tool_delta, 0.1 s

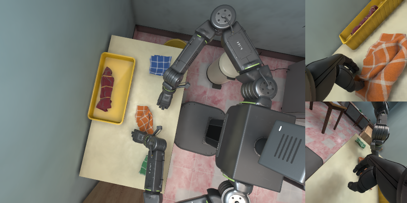R 73 902 68, 0 100 0, -29 0 -96, 27, tips 13 19 105, 17 59 105, 3 59 105, -10 59 102, -23 62 92. L -69 982 -103, 0 100 0, 97 -1 -26, 31, tips 13 -18 104, 18 -61 105, 3 -62 105, -10 -60 102, -23 -62 92. Base. Camera 995, 0 100 8, 100 0 0

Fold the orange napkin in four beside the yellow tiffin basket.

R500500500500500500501t500499500i500500500m500500500r500500500l500500500 L500496500500500500496t500497500i500502500m500501500r500503500l500503500 B500500500
